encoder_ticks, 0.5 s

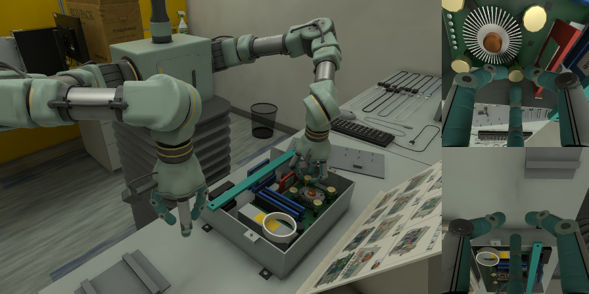R joints 115 51 -109 101 -109 106 42, 491 -303 187, 0 0 -100, -87 49 0, 32, tips 0 -24 147, 21 12 147, -21 12 147. L joints 107 19 -123 90 -97 88 -100, 513 134 75, -9 15 -98, -72 -69 -4, 26, tips 0 22 147, 18 -10 146, -18 -10 146. Torso joints 314. Base. Camera 833 -525 587, -62 59 -51, 70 72 -2
3354,2631,804,3193,811,3252,2529,32,0,-24,147,21,12,147,-21,12,147,3269,2261,646,3068,946,3044,911,26,0,22,147,18,-10,146,-18,-10,146,314,0,0,2048

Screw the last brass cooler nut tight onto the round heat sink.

3354,2631,804,3193,811,3252,2528,32,0,-24,147,21,12,147,-21,12,147,3259,2269,665,3070,926,3058,1752,28,0,22,147,19,-11,146,-19,-10,146,314,0,0,2048
